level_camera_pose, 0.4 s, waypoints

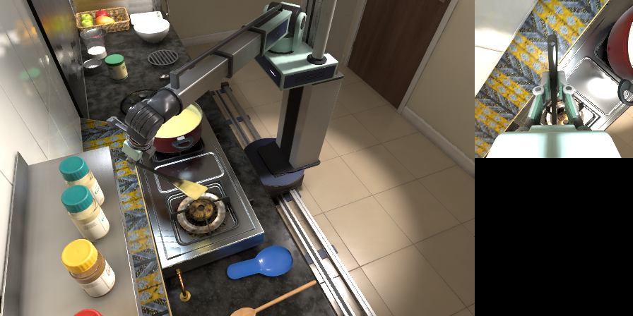R -307 725 650, -37 91 20, 46 -1 89, 12. Base. Camera 996, 1 73 68, 100 -1 0
R423681412463591520546499589012 B500500500

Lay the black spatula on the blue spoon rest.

R423681413464591519546500589000 B500530500
